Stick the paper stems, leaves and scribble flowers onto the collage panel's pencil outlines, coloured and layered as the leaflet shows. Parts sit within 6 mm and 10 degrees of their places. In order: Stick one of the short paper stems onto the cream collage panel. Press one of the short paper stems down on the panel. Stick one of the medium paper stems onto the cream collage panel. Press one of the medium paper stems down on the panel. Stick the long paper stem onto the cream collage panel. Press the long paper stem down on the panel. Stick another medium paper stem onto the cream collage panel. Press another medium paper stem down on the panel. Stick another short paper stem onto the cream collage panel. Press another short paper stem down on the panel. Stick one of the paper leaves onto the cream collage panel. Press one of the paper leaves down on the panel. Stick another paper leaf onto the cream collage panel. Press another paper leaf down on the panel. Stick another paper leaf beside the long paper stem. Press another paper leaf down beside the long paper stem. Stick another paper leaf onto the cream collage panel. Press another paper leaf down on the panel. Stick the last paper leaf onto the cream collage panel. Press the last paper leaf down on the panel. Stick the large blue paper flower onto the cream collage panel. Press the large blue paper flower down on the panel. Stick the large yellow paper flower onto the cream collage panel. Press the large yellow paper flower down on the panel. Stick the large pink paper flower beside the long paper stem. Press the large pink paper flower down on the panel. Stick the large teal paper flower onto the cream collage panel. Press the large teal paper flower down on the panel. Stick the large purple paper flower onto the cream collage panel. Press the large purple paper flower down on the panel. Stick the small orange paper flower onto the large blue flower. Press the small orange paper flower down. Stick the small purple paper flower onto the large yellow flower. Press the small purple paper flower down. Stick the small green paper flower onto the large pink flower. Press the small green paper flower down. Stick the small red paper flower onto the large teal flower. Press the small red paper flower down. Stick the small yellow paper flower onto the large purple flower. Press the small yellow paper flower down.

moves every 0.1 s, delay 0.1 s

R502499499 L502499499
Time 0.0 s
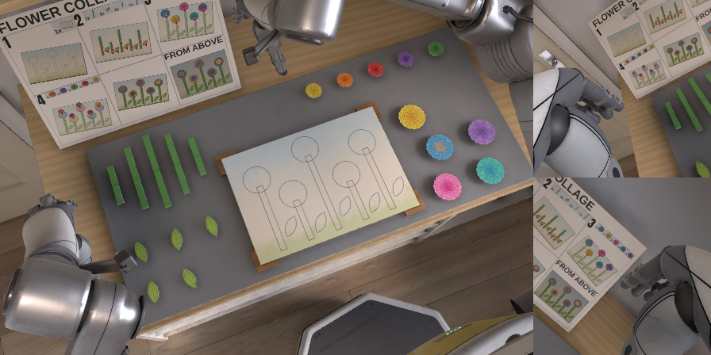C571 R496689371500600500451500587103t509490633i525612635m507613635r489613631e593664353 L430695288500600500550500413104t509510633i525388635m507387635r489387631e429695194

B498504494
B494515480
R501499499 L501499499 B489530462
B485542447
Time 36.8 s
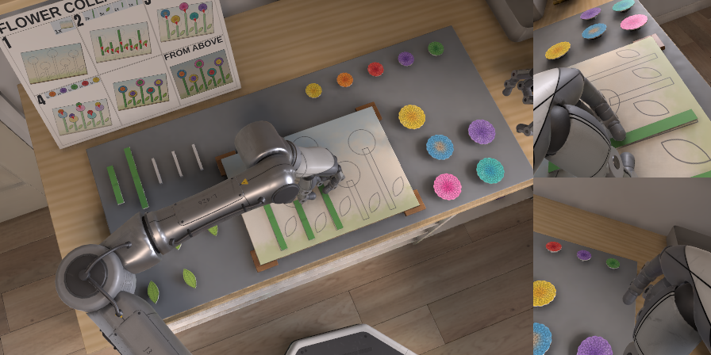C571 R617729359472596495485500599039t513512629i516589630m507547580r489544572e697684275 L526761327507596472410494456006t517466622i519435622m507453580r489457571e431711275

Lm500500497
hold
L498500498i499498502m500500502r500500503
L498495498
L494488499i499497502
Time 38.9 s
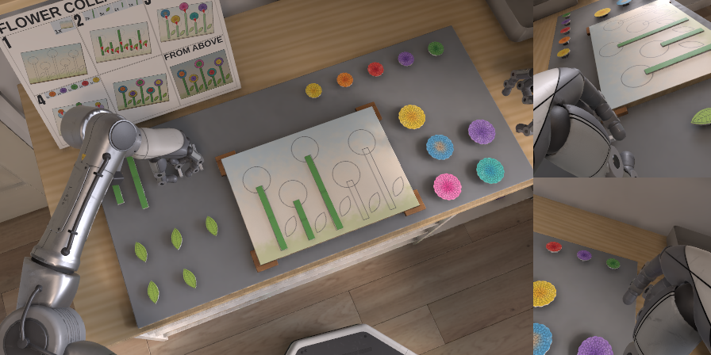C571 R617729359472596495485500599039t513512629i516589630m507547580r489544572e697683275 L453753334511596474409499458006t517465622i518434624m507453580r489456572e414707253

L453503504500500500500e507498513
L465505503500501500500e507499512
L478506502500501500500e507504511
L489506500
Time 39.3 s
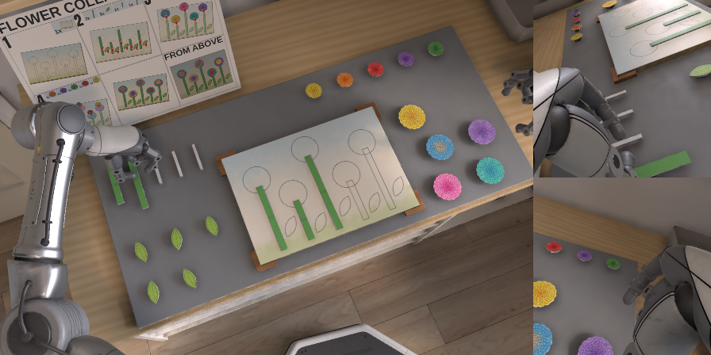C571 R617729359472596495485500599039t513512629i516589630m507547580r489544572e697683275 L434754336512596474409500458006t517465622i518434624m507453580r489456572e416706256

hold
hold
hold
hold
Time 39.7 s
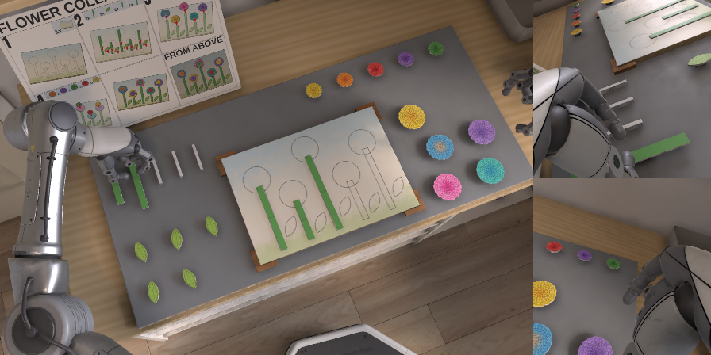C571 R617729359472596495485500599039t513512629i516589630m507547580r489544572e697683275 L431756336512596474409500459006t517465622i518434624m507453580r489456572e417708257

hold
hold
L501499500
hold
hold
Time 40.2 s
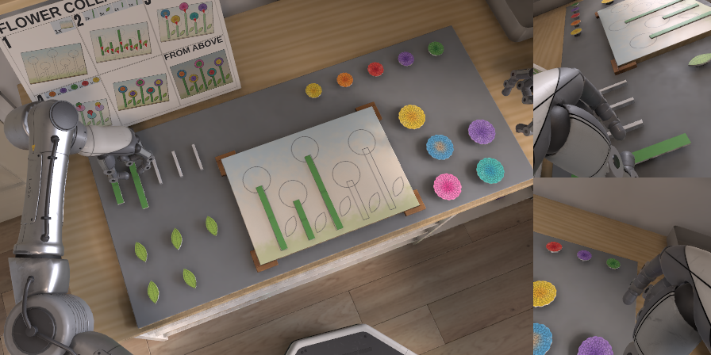C571 R617729359472596495485500599039t513512629i516589630m507547580r489544572e697683275 L431756336512596474409500459006t517465622i518434624m507453580r489456572e417707257

hold
L500504499
L500509499
L500512499
L500511499
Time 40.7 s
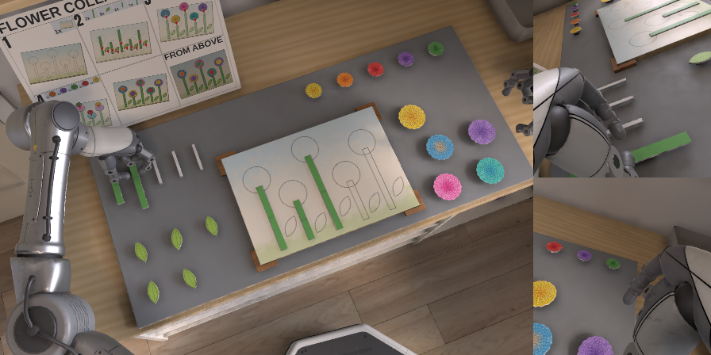C571 R617729359472596495485500599039t513512629i516589630m507547580r489544572e697683275 L431758336512596474409500459006t517465622i518434624m507453580r489456572e417708257

L501509498
L501506498
hold
L500500499
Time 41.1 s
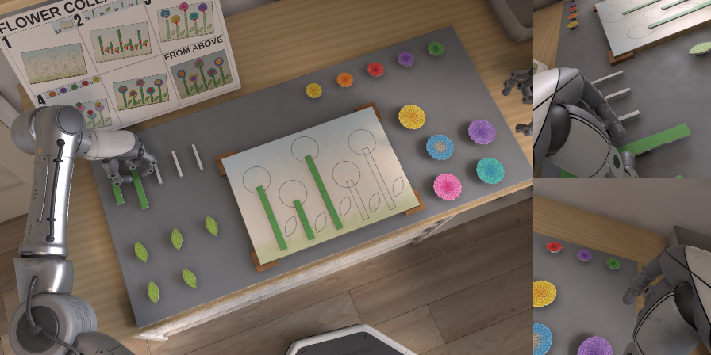C571 R617729359472596495485500599039t513512629i516589630m507547580r489544572e697683275 L431762336512596474409500459006t517465622i518434624m507453580r489456572e417711257

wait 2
Lt500497500i500504500
Lt501496500i501505500
Lt501496500i501505500
Lt501496500i501506500
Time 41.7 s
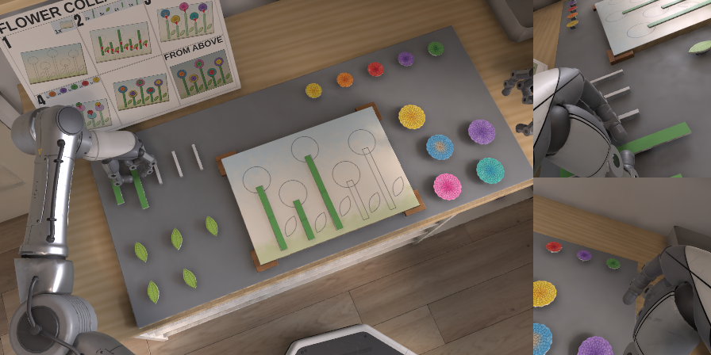C571 R617729359472596495485500599039t513512629i516589630m507547580r489544572e697683275 L431762336512596474409500459002t517463622i519436624m507453580r489456572e417711257

Lt500501500i500505500
Lt500501500i500506500
Lt500497499i500503498r500500499
Lt501495499m500500498r500500497
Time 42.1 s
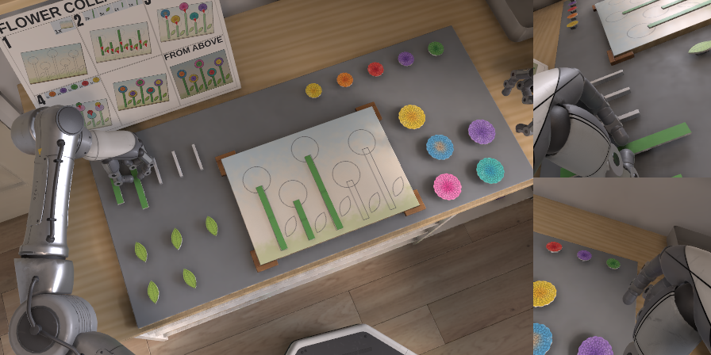C571 R617729359472596495485500599039t513512629i516589630m507547580r489544572e697683275 L431762336512596474409500459000t517463623i519441625m507453580r489456572e417711257

L499498499m500500497
L500494499m500500496r500500497
L501493499m500500497r500500497
Li501504498m500500497r500499497
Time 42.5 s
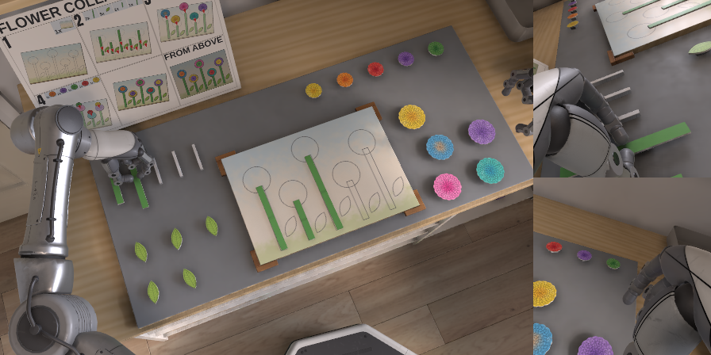C571 R617729359472596495485500599039t513512629i516589630m507547580r489544572e697683275 L431762336512596474409500459000t518462623i519439624m507453577r489456569e417710257

hold
hold
L502492499
L506485499t500497499
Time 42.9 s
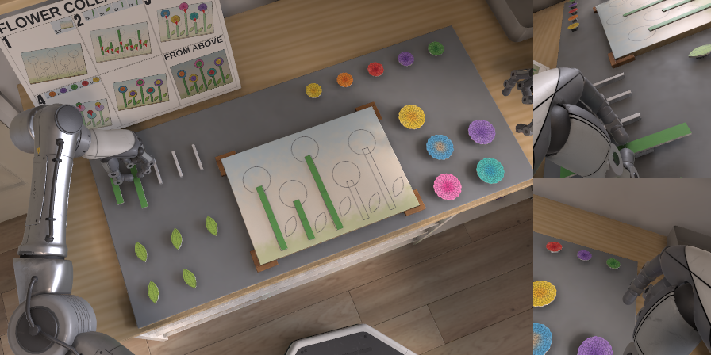C571 R617729359472596495485500599039t513512629i516589630m507547580r489544572e697683275 L431761336512596474409500459000t518462623i519440624m507453574r489455566e417710257

L519482499i500503498
L534485498t500497499e498494497
L546490499t500497499m500500501r500500501e498494497
L552495499t500497499
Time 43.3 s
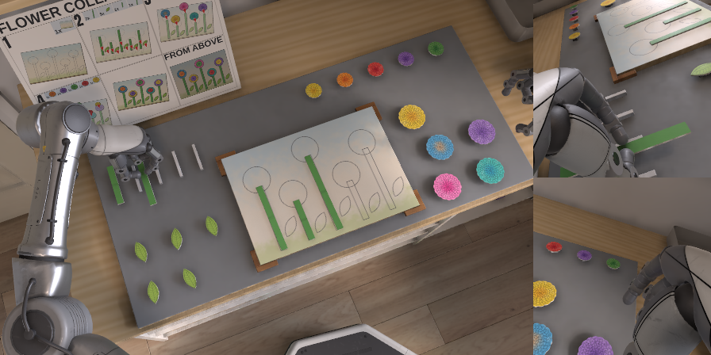C571 R617729359472596495485500599039t513512629i516589630m507547580r489544572e697683275 L438755336511596474409500459000t518462623i519439624m507453574r489455566e416708256

L555498499
L556498499
L556499499
L556499499t500497499e508502513
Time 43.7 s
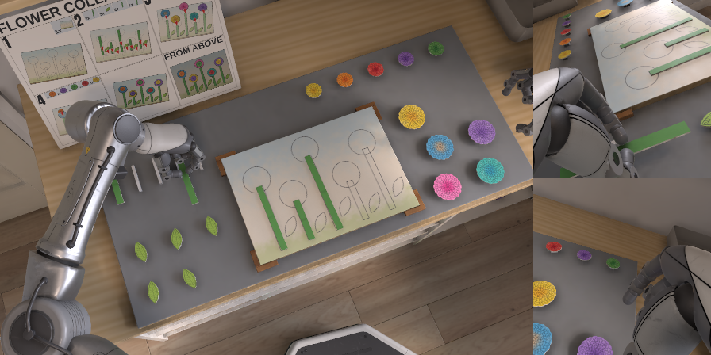C571 R617729359472596495485500599039t513512629i516589630m507547580r489544572e697683275 L460754336511596474409499459000t518462623i519439624m507453575r489455567e416707256

L556500499t500497499e508501513
L555499499e511501517
L556500499e513504519
L556498500e515502521
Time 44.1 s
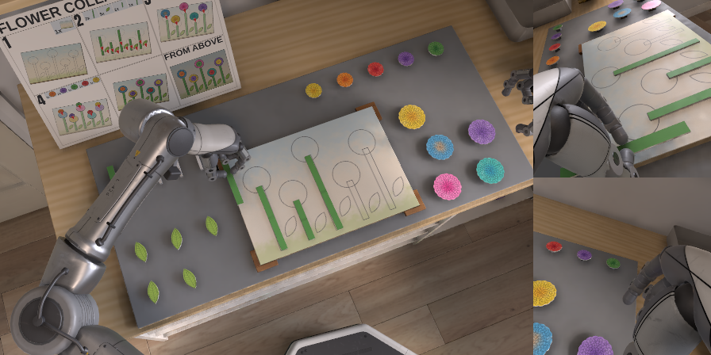C571 R617730359472596495485500599039t513512629i516589630m507547580r489544572e697683275 L483754336511596474409499459000t518462623i519439624m507453575r489455567e419707261

L555499499
L555500499
L555499499
L555499498
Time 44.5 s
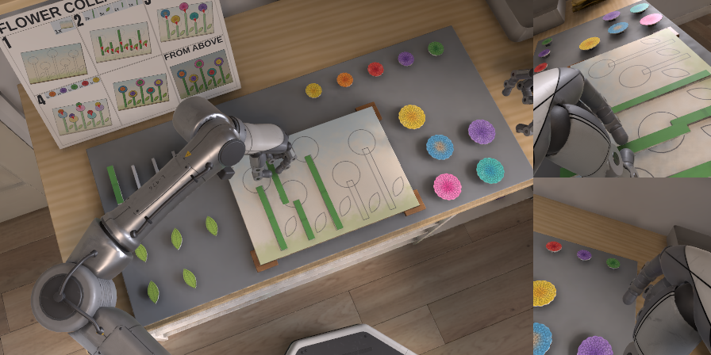C571 R617729359472596495485500599039t513512629i516589630m507547580r489544572e697683275 L506754336511596474409499459000t518462623i519439624m507453575r489455567e426708269

L554499499501500499500e525501525
L554499499e526499525
Re500503502 L554499499
L555501498
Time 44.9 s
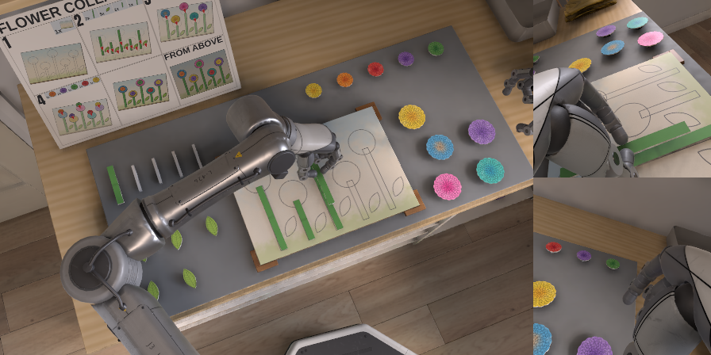C571 R617729359472596495485500599039t513512629i516589630m507547580r489544572e697683275 L528753336511596474409500459000t518462623i519439624m507453575r489455567e436708279

L553500499
L549506498
L539510499
L528513500
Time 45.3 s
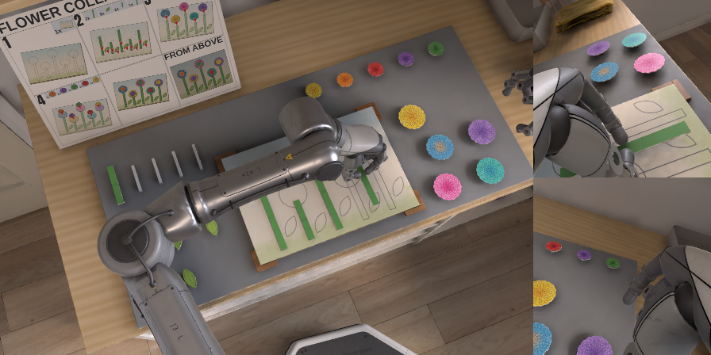C571 R617729359472596495485500599039t513512629i516589630m507547580r489544572e697683275 L550755335511596474409499459000t518462623i519439624m507453575r489455567e449708289

L515514500
L505512499
L500508499
L499505499
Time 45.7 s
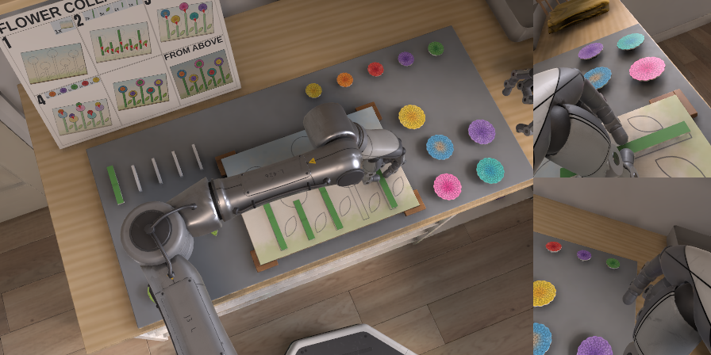C571 R617729359472596495485500599039t513512629i516589630m507547580r489544572e697683275 L558760335511596474409500459000t518462623i519439624m507453575r489455567e455712292

hold
hold
hold
hold
hold
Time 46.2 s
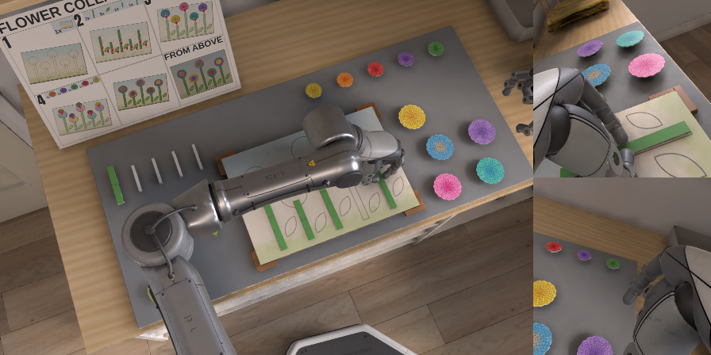C571 R617729359472596495485500599039t513512629i516589630m507547580r489544572e697683275 L558761335512596474409500459000t518462623i519439624m507453575r489455567e455713292

L498500498
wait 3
Lt500499500i500502500
Lt500501500i500501500
Li500499500
hold
Lt500502500i500498500
hold
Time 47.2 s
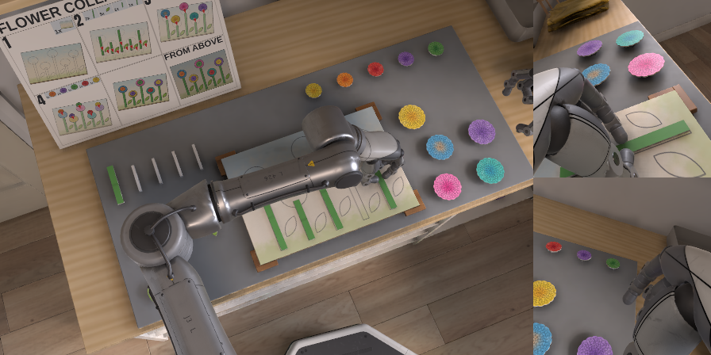C571 R617729359472596495485500599039t513512629i516589630m507547580r489544572e697683275 L558762335512596474409500459001t517463623i519438624m507453575r489455567e454713292

Lt499503500i499496500
Li499496500
Li499496500
hold
L500497499i500498500
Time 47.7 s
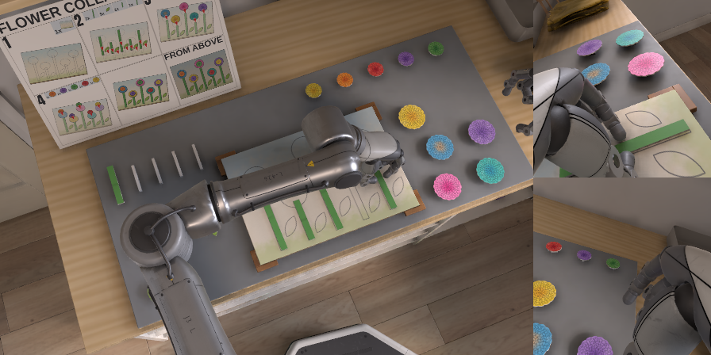C571 R617729359472596495485500599039t513512629i516589630m507547580r489544572e697683275 L558762335512596474409500459006t517465622i518434624m507453575r489455567e454713292

L500494499
L497493498499500502500m500500501r500500501
L492496495498500505500i500501500m500500503r500501503
L491499495497500506500t500499500m500500504r500501504
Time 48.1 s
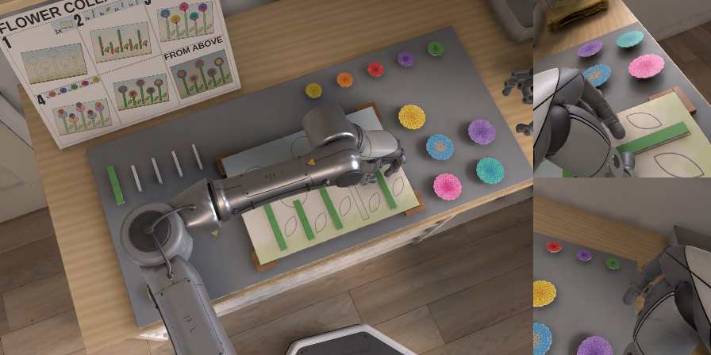C571 R617729359472596495485500599039t513512629i516589630m507547580r489544572e697683275 L557760335510596473409498459007t517466623i518432624m507453575r489456567e454711292

L494502496
L498504498m499500502r500500502
L499505499m499500502
L499504499
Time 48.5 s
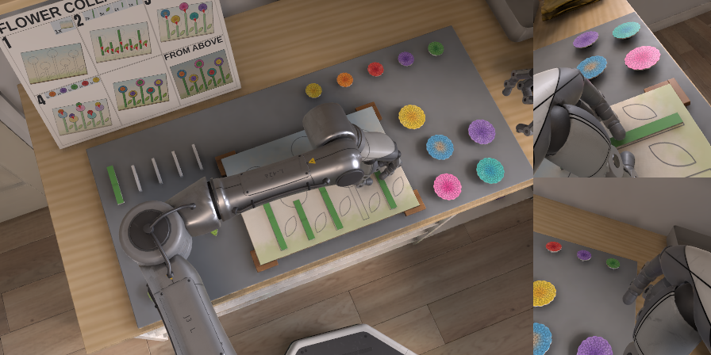C571 R617729359472596495485500599039t513512629i516589630m507547580r489544572e697683275 L555761334506596471409493459005t517465623i519434623m507453579r489456571e454710292

hold
hold
L498498498i499499502
L497492498
L489484498i499499502
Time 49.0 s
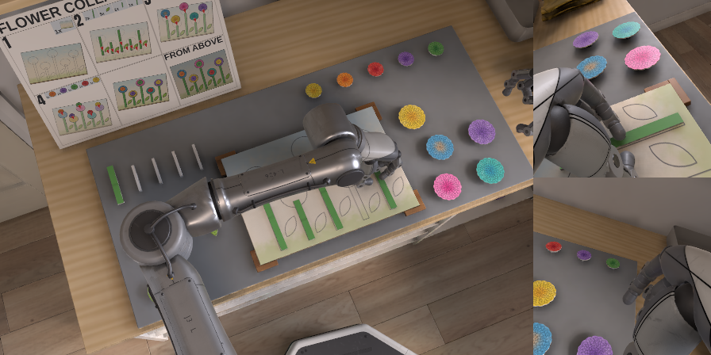C571 R617729359472596495485500599039t513512629i516589630m507547580r489544572e697683275 L555761334506596471409493459005t517465623i519434623m506453580r489456571e454710292

L480479498i500501500
L466482498501500499500i500501499e478490487
L455488498e472493482
L445494498e466498476
